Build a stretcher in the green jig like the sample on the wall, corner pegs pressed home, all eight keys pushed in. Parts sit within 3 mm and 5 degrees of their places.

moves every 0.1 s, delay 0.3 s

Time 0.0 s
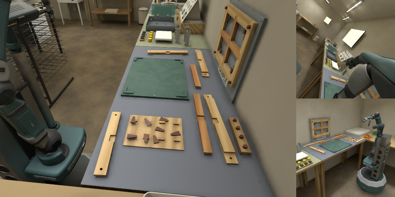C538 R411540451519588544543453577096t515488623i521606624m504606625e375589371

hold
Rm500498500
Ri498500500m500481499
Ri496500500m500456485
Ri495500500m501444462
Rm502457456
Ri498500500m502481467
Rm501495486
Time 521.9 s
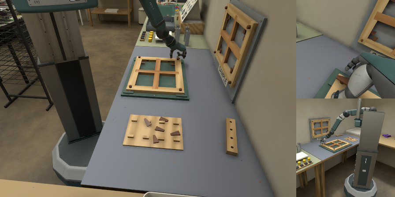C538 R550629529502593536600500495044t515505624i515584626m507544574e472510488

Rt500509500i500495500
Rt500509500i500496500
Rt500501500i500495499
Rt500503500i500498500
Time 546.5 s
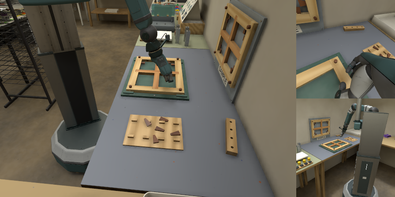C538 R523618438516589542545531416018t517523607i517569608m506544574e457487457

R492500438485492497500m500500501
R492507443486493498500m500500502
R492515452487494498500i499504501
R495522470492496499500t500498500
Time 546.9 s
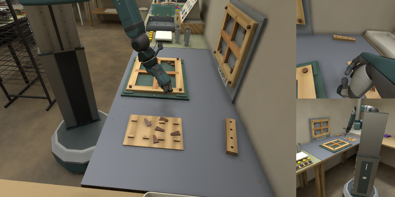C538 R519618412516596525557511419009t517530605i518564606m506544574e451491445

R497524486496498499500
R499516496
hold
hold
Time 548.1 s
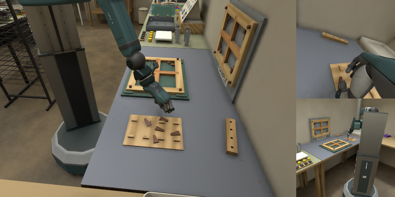C538 R520628390517598513562500422016t517525606i517568607m506544574e451504432

R499499502500500500500 B535500500
B518500500
hold
hold
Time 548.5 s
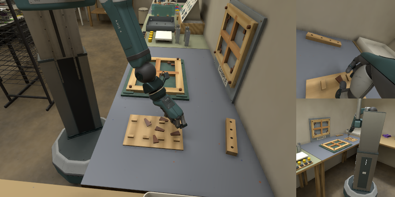C538 R529628371517598513562500421016t517525606i517568607m506544574e459504414

R499498501
hold
hold
hold
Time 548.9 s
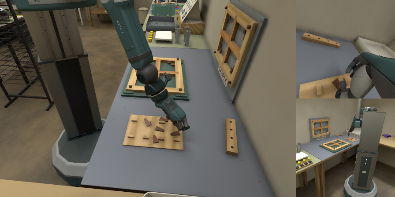C538 R529628371517598513562500421016t517525606i517568607m506544574e460504413

hold
hold
hold
R500509500
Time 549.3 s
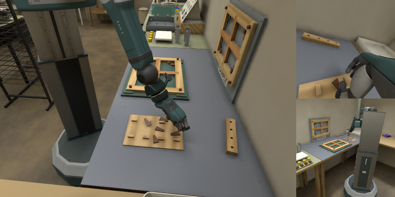C538 R529628371517598513562500421016t517525606i517568607m506544574e460504413

R500518500
R500521500
R500517500
R500509500
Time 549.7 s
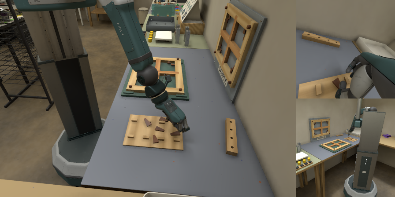C538 R529632370516598513562500421016t517525606i517568607m506544574e459508413

R500503500
hold
hold
hold
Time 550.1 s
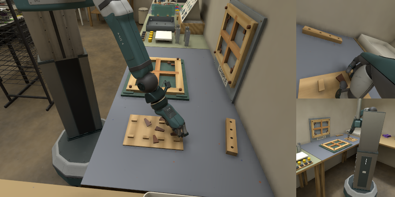C538 R529636370517598513562500421016t517525606i517568607m506544574e459514414

R500500500
R500503499501502499500
R500507499501503498500
R500511499
R500510499
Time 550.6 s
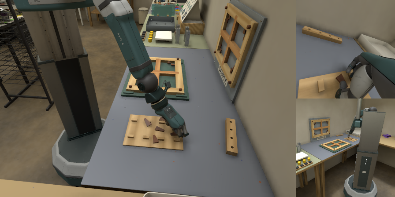C538 R529637370517598513561500421016t517525606i517568607m506544574e458515414

R499507500
hold
hold
hold
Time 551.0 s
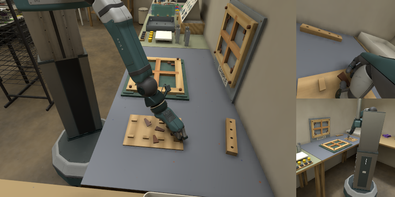C538 R529641370519597514560500420016t517525606i517568607m506544574e457519414

Rt501505500i501495500
hold
hold
Rt500502500i500495500
Rt500501500i500495500
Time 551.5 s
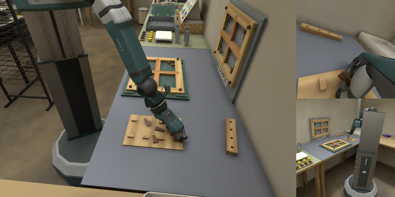C538 R529641370519597514560500420011t518528606i518565608m506544574e457519414

Rt499497500i500495500
Ri501495500
Ri501495500
Ri501495500
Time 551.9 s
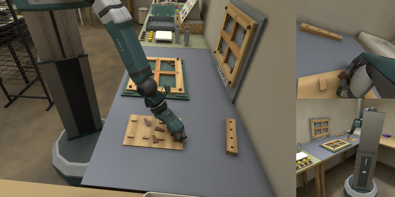C538 R529641370519597514560500420007t518531606i518561608m506544574e457519414

Rt500499500i500495500
Rt501502500i500499499
Rt501505499i500498498m500500498
Rm500500497
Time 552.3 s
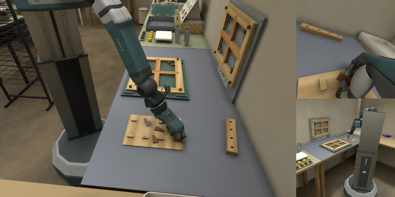C538 R529641370519597514560500420008t517527606i519555608m506544574e457519414

hold
Ri501496497m500500497
Ri501495497m500500497
Rt499503498i501494497m500500497
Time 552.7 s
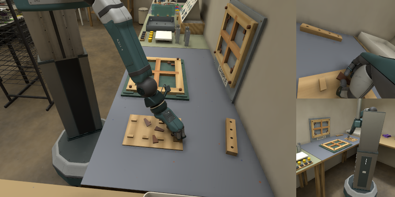C538 R529641370519597514560500420005t518530607i518557608m506544571e457519414

hold
Rm500500497
hold
hold
Rm500500497
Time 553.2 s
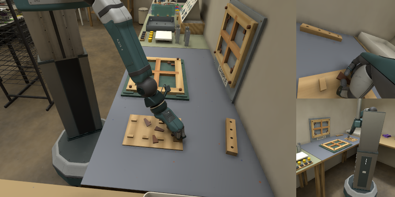C538 R529641370519597514560500420005t518530607i518557608m506544568e457519414

R500498500
R500494500
R501488500i502493496m500501498
R501481500
R500483500
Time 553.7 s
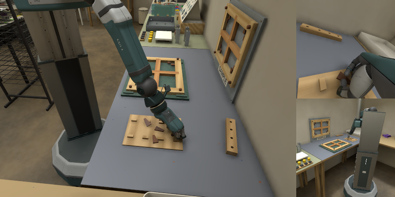C538 R529640370519597514560500420005t517531607i518557609m506544564e458518414

hold
hold
R500500500
hold
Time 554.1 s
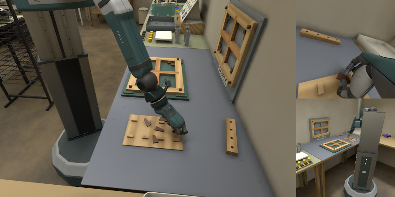C538 R529634370519597513560499420005t517531607i519557609m506545562e459511413

R500491501
R500476501
R503471514500497501500
R507480537499492501500
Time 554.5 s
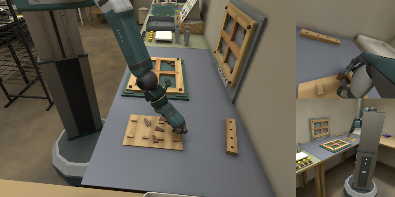C538 R529634370519597514560500420005t517531607i519557609m506545562e459511413

R510491555499488502500
R511497561499487502500
R511499563499486502500
R511500563498486502500
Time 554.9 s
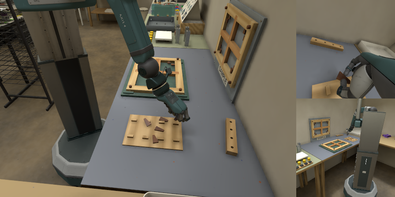C538 R532624383516598514568500426005t517531607i519557609m506545562e464497418

R511500563498485502500
R511500563498485502500
R511500564499486502500
R511500563499486501500
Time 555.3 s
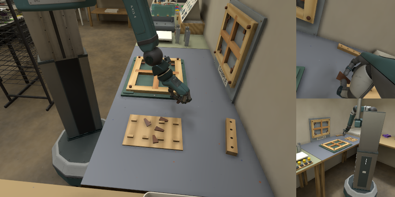C538 R537624409510599514581500442005t517531607i519557609m506545562e470494430

R509505552498488501500
R506514535499492501500
R503516519500496500500
R501509508
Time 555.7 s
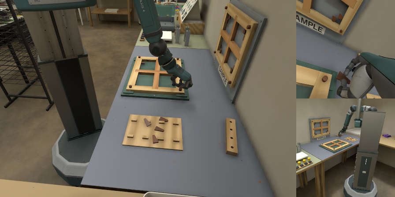C538 R542625433505599513591500460005t517531607i519557609m506545562e474493443

hold
R500499500500500500500
hold
R500500500
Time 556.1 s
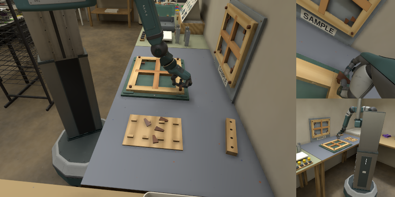C538 R543629438505599513593500463005t517531607i519557609m506545562e475498446

R500501500
R500503500499499500500
R500505499
R500505500
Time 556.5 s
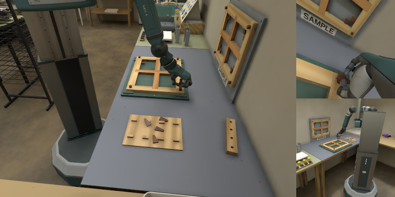C538 R543629438504599513593501463005t517531607i519557609m506545562e475498446

R500504500
hold
hold
hold
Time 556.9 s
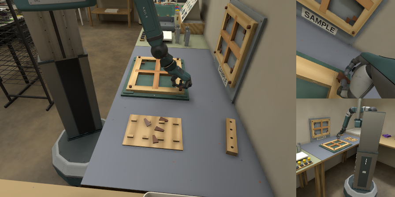C538 R543631438504599512593500464005t517531607i519557609m506545562e475500446

Rt500501499i500497498
Rt500499500i500499500
Rt500498500i500502500
Rt500495501i500505500
Rt499491501i499513500m500499503
Rt499495500i498511499m500499507
